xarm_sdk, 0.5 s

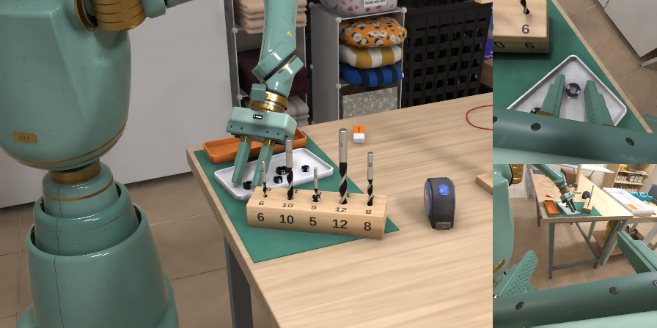R 436 -97 294, -20 94 -27, 88 30 38, 110. L 302 562 20, 64 -12 -76, -19 -98 0, 28. Camera 1251 901 548, -84 -30 -44, -30 95 -7
right.set_servo_cartesian([436.1, -97.1, 293.5, 125.3, -62.5, 160.1])
right.set_gripper_position(850)
left.set_servo_cartesian([302.2, 562.4, 20.4, -180.0, -40.4, -11.0])
left.set_gripper_position(216)

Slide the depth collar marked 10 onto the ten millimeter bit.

right.set_servo_cartesian([436.1, -97.3, 293.5, 125.2, -62.5, 160.1])
left.set_servo_cartesian([302.0, 562.1, 23.2, -180.0, -40.4, -11.0])
left.set_gripper_position(77)
